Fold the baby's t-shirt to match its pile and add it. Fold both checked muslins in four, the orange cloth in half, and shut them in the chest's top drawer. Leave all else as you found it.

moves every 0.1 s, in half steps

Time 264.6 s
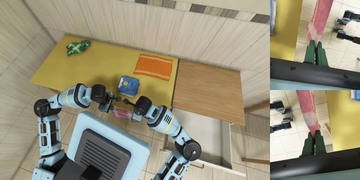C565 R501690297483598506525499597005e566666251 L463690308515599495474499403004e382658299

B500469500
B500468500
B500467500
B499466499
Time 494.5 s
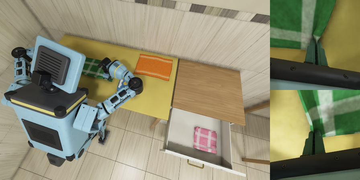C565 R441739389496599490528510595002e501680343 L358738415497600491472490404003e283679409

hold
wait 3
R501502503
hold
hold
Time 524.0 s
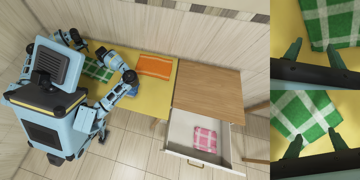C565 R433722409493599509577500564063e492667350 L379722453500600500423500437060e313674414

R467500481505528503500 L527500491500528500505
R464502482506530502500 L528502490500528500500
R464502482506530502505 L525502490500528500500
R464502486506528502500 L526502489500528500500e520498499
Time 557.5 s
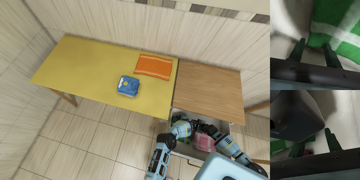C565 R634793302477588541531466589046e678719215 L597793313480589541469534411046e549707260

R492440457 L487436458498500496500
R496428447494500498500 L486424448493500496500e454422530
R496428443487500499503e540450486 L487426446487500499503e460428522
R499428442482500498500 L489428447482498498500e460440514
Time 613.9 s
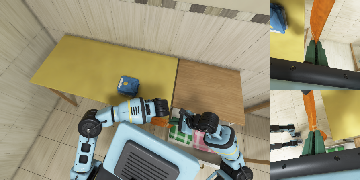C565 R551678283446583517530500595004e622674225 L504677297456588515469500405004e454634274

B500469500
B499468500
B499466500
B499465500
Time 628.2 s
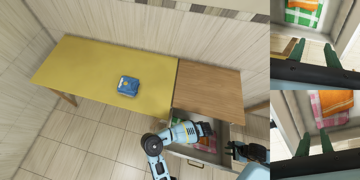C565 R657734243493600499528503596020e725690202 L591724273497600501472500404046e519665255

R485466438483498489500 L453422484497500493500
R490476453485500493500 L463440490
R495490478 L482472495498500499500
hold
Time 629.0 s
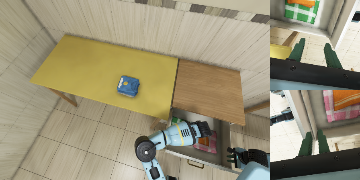C565 R653731231497599490528510595010e723687204 L585714271500600500472500404046e511661250

R470512440496498502500
R469516444494500501500e494502506
R469520449
R468522450499500502490
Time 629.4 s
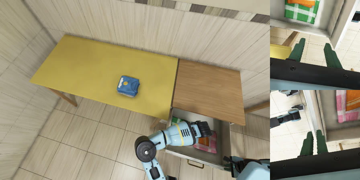C565 R647735219497599488528512595003e722688205 L585714271500600500472500404046e511661250

R466530454502500501500
R464538460506500499500
R468544472508500498500
R477552485512498496500
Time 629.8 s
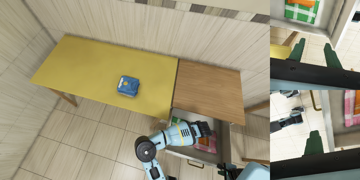C565 R639743211498600493528507596000e718692208 L585714271500600500472500404046e511661250

R486560496518500495500
R492562505523500494500
R499552516529500492500
R505538525529500492500
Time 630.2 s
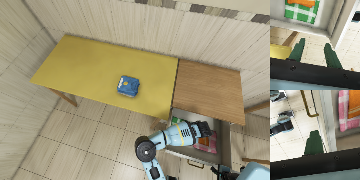C565 R638756213504599511528488595000e713698211 L585714271500600500472500404046e511661250

R505520518518500495500
hold
hold
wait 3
R502500501
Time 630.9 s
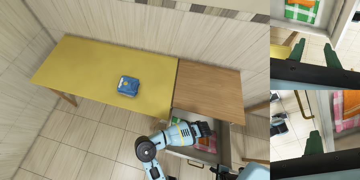C565 R639757215505599516528483595000e713699211 L585714271500600500472500404046e511661250

hold
hold
hold
R503500507503500499500e502490501
R505500515506500499500
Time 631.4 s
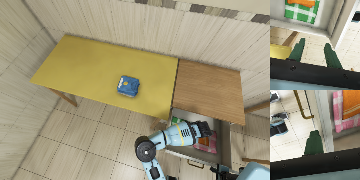C565 R639757216505598517527482594000e713699211 L585714271500600500472500404046e511661250

R509500527511500498500
R511502538515500495500
R515502550518500495500
R518502557520500494500
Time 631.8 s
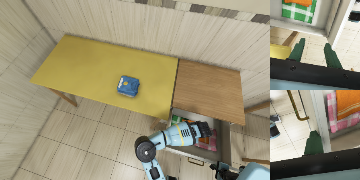C565 R641758223508596527526472592000e714697211 L585714271500600500472500404046e511661250

R519502560522500493500
R520502561522500493500
R519502562522500493500
R519502562522502493500
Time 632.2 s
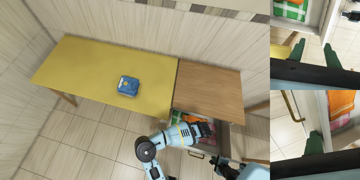C565 R645758235512590542524457587000e714697210 L585714271500600500472500404046e511661250

R519502560522502493500e502496501
R520502558522500493500e499492502
R519502560523500494500
R519502560522500495500
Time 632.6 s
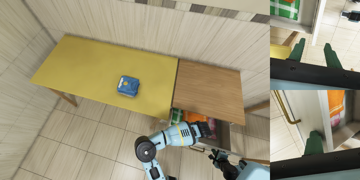C565 R648758248516582556522442578000e714696211 L585714271500600500472500404046e511661250

R519502560520502494500
R520500558520502494500
R520500558520500494500
R520500558519500493500
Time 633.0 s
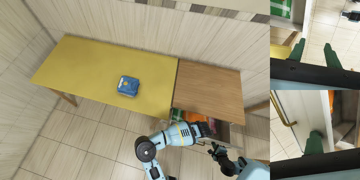C565 R652759260519571567520430569000e714697211 L585714271500600500472500404046e511661250

R520500558519502493500e491498506
R518500557518502495500
R518500557517500496500
R519498555516500494500
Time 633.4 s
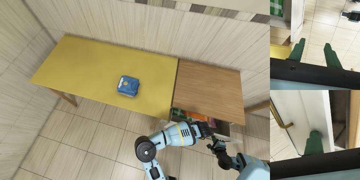C565 R655759272521561576517421559000e713698211 L585714271500600500472500404046e511661250

R519498555516502494500
R518498557518502495500e487498508
R518498557517500496500e475466520
R518498557515500495500e463446528
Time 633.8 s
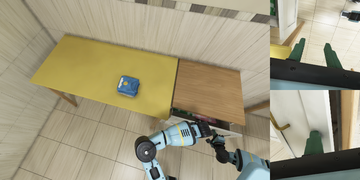C565 R659759284524551583514414549000e710695214 L585714271500600500472500404046e511661250

R517498551509502497500e467464522
R515498543e485484509
R512498536e492496505
R510498533e492500505
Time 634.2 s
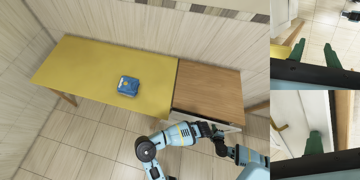C565 R662759294525548584513412546000e705690217 L585714271500600500472500404046e511661250

R510498528
R510498525
R509498520
R506498516
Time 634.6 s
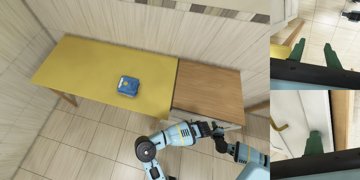C565 R663759299525548584513412546000e704691217 L585714271500600500472500404046e511661250

hold
R502498504
hold
hold
R503498507
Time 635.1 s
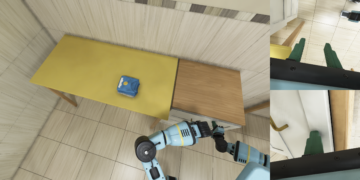C565 R664759300525548584513412546000e704691217 L585714271500600500472500404046e511661250

R505498510
R504498512
R504498512
R504498512
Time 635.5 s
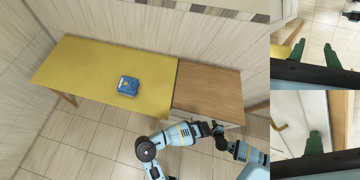C565 R664759302525548584513412546000e703691218 L585714271500600500472500404046e511661250

R505498510
R503498509
R503498509
R505498508
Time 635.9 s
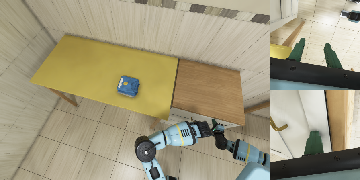C565 R665759304525548584513412546000e703691218 L585714271500600500472500404046e511661250

R503498507
hold
R502498504
hold
hold
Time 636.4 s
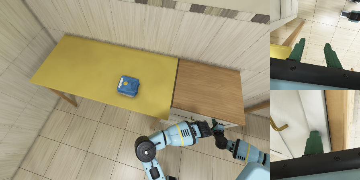C565 R665759305525548584513412546000e702691218 L585714271500600500472500404046e511661250

hold
R502498504
R503498507
R503498507
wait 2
R502498504
R503498507
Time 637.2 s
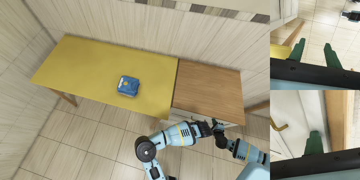C565 R665759305525548584513412546000e702692218 L585714271500600500472500404046e511661250

R503498509
hold
R505498510
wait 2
R495496478503500499510
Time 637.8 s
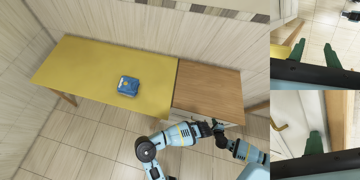C565 R665759305525548584513412546000e702692218 L585714271500600500472500404046e511661250

R486492448502500501524e514486493
R479494426491500503500
R482486424481500504521
R487478425474500507500
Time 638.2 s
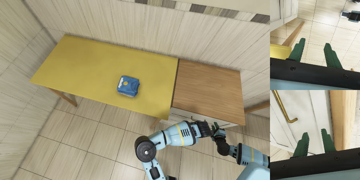C565 R662756292524553581514415551038e707687216 L585714271500600500472500404046e511661250

R493470426470502509519
R496466428470502509500e526444479
R497466431468500508509
R497464434467500510500
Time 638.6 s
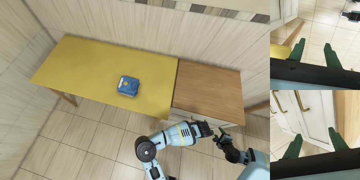C565 R661749277520571568520429568065e713676211 L585714271500600500472500404046e511661250

R498462437467500510508
R501460439467500510500
R505458441467500510507
R506456442466500509500
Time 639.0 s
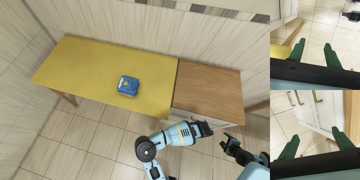C565 R662740264514586549524448582080e719667204 L585714271500600500472500404046e511661250

R507458449468500508500
R502472468480500506500
R500490488
R499500497
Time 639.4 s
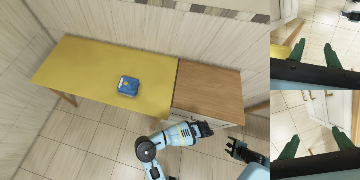C565 R663734257511592536526462589080e722663200 L585714271500600500472500404046e511661250

R500500500499500502500
hold
hold
hold
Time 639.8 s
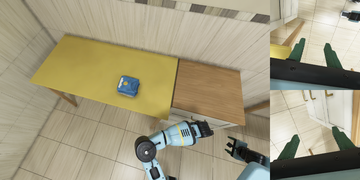C565 R663734257510593536526463589080e722664200 L585714271500600500472500404046e511661250

hold
hold
hold
hold
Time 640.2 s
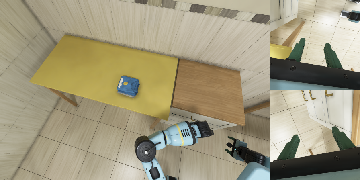C565 R663734257510593536526463589080e722664200 L585714271500600500472500404046e511661250

hold
hold
hold
hold
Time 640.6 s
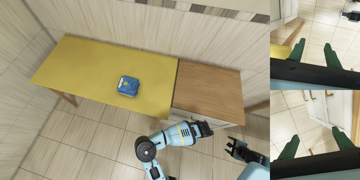C565 R663734257510593536526463589080e722664200 L585714271500600500472500404046e511661250

done
